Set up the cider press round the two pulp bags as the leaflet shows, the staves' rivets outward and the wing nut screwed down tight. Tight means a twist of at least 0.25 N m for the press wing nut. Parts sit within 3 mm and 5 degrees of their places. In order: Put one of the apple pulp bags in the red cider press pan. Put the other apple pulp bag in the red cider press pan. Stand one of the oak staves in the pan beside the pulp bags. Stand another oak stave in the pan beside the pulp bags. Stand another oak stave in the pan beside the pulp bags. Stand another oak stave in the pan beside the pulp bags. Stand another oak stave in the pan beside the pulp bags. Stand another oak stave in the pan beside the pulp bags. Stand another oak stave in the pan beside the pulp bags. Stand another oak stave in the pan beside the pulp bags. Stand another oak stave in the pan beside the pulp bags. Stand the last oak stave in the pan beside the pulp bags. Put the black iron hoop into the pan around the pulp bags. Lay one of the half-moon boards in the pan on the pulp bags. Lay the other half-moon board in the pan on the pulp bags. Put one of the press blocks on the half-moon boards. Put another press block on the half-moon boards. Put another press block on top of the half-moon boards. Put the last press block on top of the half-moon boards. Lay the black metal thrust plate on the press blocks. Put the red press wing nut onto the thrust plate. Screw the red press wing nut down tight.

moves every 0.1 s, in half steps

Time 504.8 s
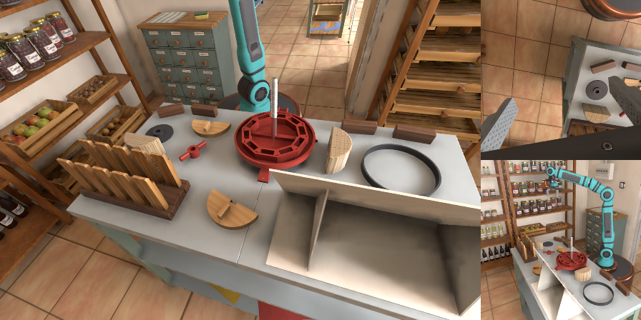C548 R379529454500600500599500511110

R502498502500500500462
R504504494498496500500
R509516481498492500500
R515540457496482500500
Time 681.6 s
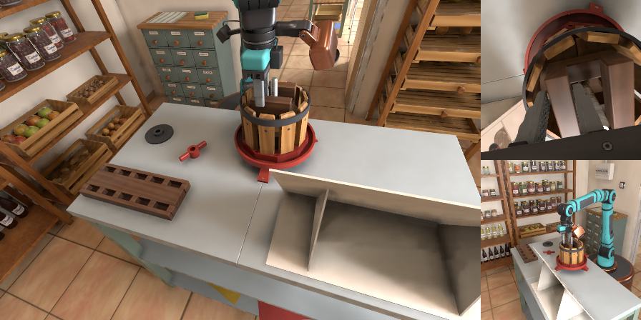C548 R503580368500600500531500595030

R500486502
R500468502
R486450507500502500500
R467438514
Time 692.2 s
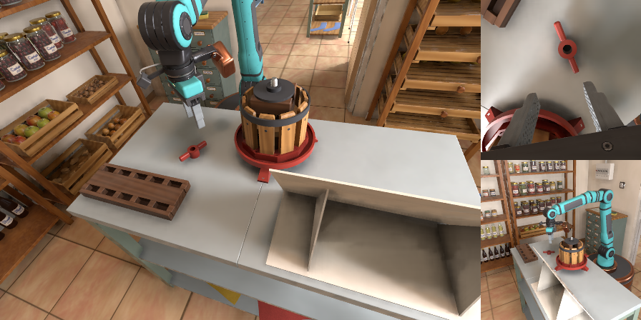C548 R457597373501600500442500582054

R446616501500470502500
R468598502500482502500
R484574503
R496540502
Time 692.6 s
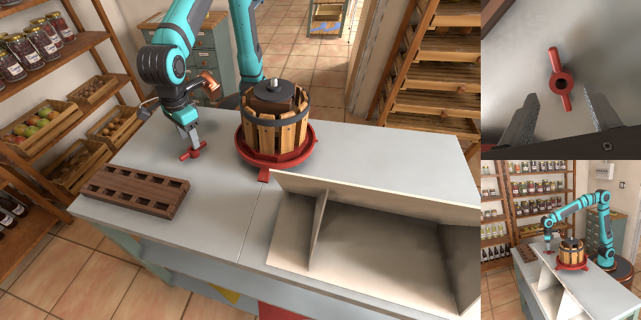C548 R449614373500600500432500573054

R500516502
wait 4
R502496502
R504496502
hold
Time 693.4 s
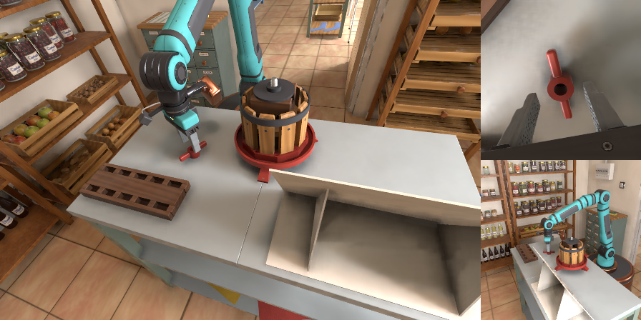C548 R449617373500600500432500573054

hold
hold
R500506502498498500500
R500516502
R500528502498498502500
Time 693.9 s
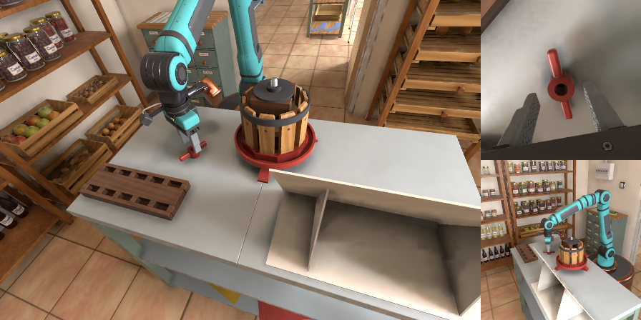C548 R449618373500600500431500572054

R500536502
R502534502
R502528502500500500500
R502516502
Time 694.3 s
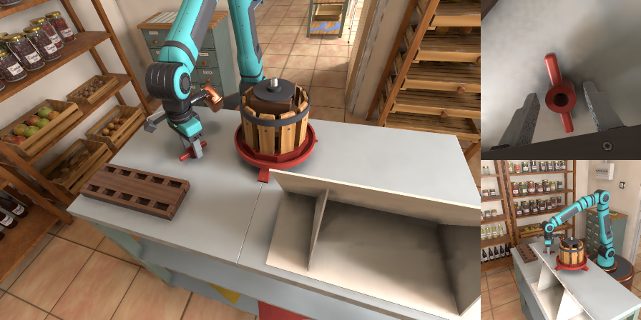C548 R449624373499600499431500572054

R502506502500500500460
R500500502500500500460
R500496502500500500460
R500496502500500500490
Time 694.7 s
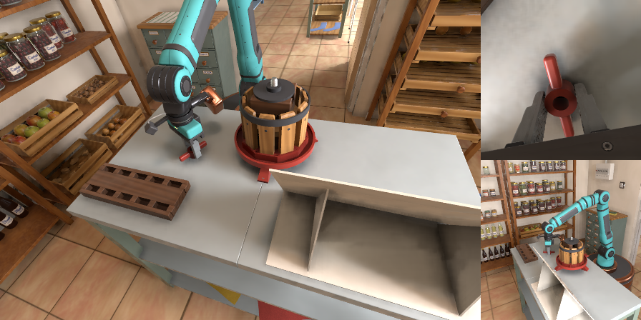C548 R449626373500600499431500572034

R502494502500500500490
R502480502500500500490
R504458502
R510420501
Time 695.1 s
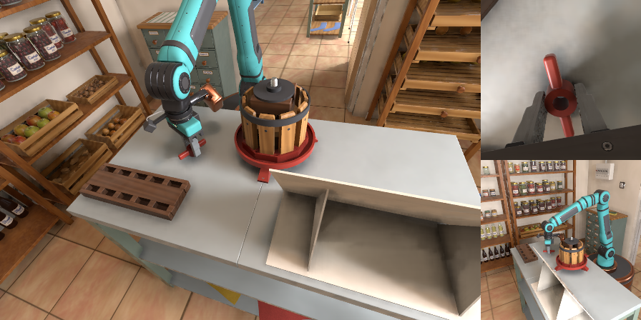C548 R449622373500600500431500572034

R518388503
R536366502
R552360503
R572366502
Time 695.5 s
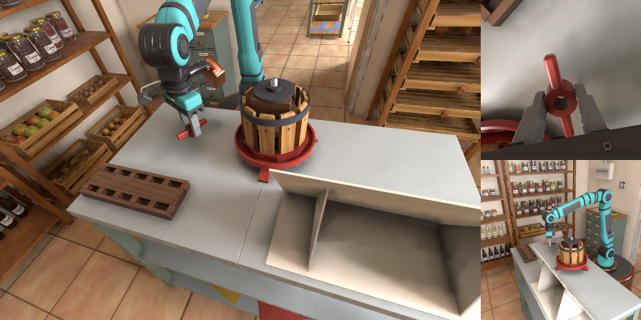C548 R455601373500600500431500572034

R588374503
R604384504
R614394503
R622406503
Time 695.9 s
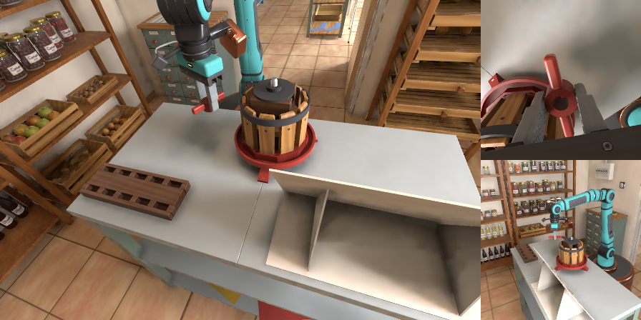C548 R472582373499600500431500572034

R628414504
R634420504
R634424504
R632432504500500498500
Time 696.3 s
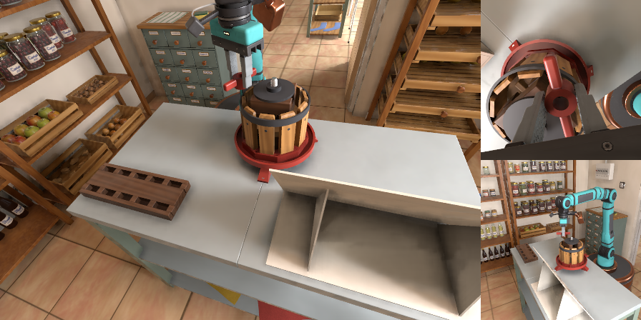C548 R494569374499600500431500572034

R624442505
R600464502
R570486502
R536500500
